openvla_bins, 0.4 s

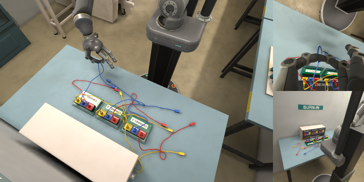R -240 -183 944, 11 64 76, 98 5 -18, 0, tips 0 -11 157, 30 95 176, 0 5 159, -30 94 176. Base. Camera 839, 1 -49 -87

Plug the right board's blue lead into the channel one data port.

105 131 157 128 128 128 0 128 128 128 128 128 128 128 128 128 128 128 128 128 128 128
